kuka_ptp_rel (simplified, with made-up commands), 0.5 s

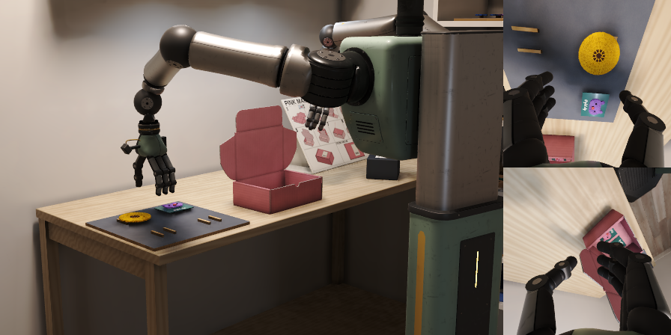R joints 113 24 -126 61 -66 49 -21, 663 -200 220, -7 33 -94, -87 44 22, 30, tips 0 -25 145, 23 23 147, 0 23 146, -23 23 147. L joints 109 43 -130 72 -68 22 -51, 612 414 109, 0 -1 -100, 98 19 -1, 103, tips 0 61 145, 23 -59 147, 0 -59 147, -23 -59 147. Torso joints 696. Base. Camera -1130 1235 563, 81 -54 -21, -55 -83 -1

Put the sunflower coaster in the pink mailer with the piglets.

R: PTP_REL {A1 0.14, A2 0.07, A3 0.07, A4 0.16, A5 -0.09, A6 -0.05, A7 0.04}
R: GRIP(30.1)
L: PTP_REL {A1 -4.17, A2 -3.17, A3 -0.54, A4 -13.72, A5 -0.77, A6 4.57, A7 -9.15}
L: GRIP(103.0)
